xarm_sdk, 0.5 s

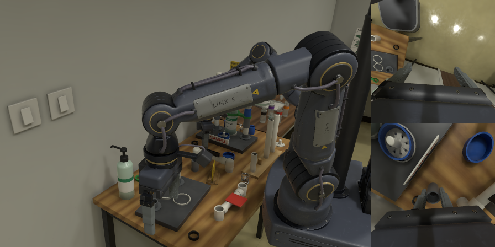R 519 -366 34, 0 0 -100, -50 86 0, 32. L 349 469 324, 0 0 -100, 0 100 0, 110. Base. Camera 106 974 791, 32 -84 -43, -93 -36 1
right.set_servo_cartesian([519.3, -366.3, 33.9, 179.9, 0.1, -149.9])
right.set_gripper_position(249)
left.set_servo_cartesian([348.9, 469.0, 324.1, -179.9, -0.1, -180.0])
left.set_gripper_position(850)
base.move(0.0, 0.0, 0.0)

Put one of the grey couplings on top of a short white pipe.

right.set_servo_cartesian([518.7, -355.2, 58.8, 179.9, 0.1, -149.9])
right.set_gripper_position(156)
left.set_servo_cartesian([348.9, 468.9, 324.2, -179.9, -0.1, -180.0])
base.move(0.0, 0.1, 0.0)
